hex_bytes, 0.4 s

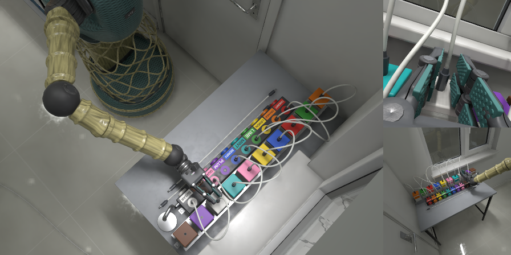R 54 1443 202, 70 -1 -71, -71 0 -70, 22. Base. Camera 1630, -2 95 32, 100 2 0

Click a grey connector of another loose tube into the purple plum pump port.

8087FE75F800800800CD7800800800
